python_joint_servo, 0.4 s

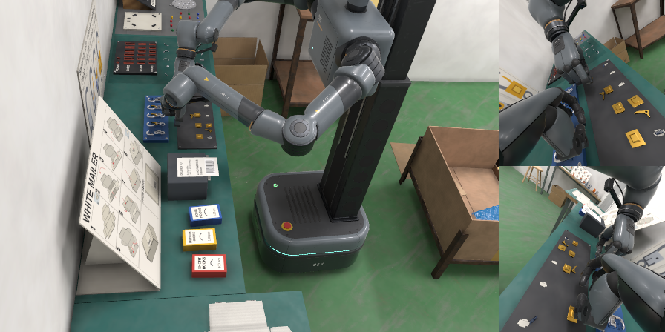R joints 63 53 -67 105 87 -51 -15, 560 -24 35, 0 0 -100, 26 96 0, 5, tips 17 32 108, 25 61 109, 6 44 75, -13 40 66. L joints 51 48 -43 92 90 -70 -38, 606 105 40, 0 1 -100, -18 98 1, 0, tips 17 -38 107, 24 -53 109, 6 -44 64, -14 -42 56. Torso joints 546. Camera 687 1324 1040, -20 -69 -69, -98 17 11
right.servo_j([1.102, 0.928, -1.161, 1.838, 1.522, -0.883, -0.256])
right.gripper.move(0.005)
right.move_thumb(0.017, 0.032, 0.108)
right.move_index(0.025, 0.061, 0.109)
right.move_middle(0.006, 0.044, 0.075)
right.move_ring(-0.013, 0.040, 0.066)
left.servo_j([0.884, 0.829, -0.758, 1.605, 1.563, -1.218, -0.656])
left.gripper.move(0.000)
left.move_thumb(0.017, -0.038, 0.107)
left.move_index(0.024, -0.053, 0.109)
left.move_middle(0.006, -0.044, 0.064)
left.move_ring(-0.014, -0.042, 0.056)
torso.move(0.546)

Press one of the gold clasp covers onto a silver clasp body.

right.servo_j([1.103, 0.842, -1.211, 1.872, 1.399, -0.865, -0.130])
right.gripper.move(0.004)
right.move_middle(0.006, 0.044, 0.074)
right.move_ring(-0.013, 0.040, 0.067)
left.servo_j([1.040, 0.602, -0.817, 1.263, 1.524, -1.212, -0.738])
left.move_thumb(0.018, -0.044, 0.104)
left.move_index(0.023, -0.048, 0.105)
left.move_ring(-0.013, -0.042, 0.056)
